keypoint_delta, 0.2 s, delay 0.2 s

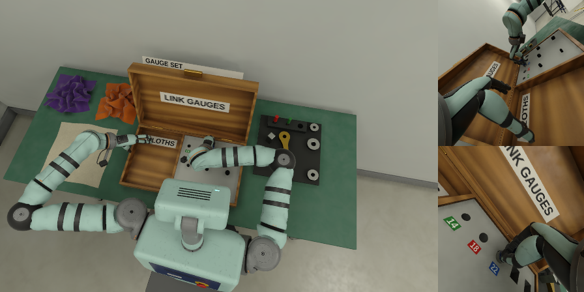R -40 1037 394, 14 99 6, 18 -8 98, 1, tips 11 28 105, 17 32 101, 2 50 108. L -327 980 379, 24 97 9, -90 26 -36, 81, tips 13 10 103, 18 -89 104, 3 -90 105. Base. Camera 1107, 0 93 36, 100 0 0

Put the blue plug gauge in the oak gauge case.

R500504500500499504499500495t506523491i499493495m503477486 L500500500i500500500
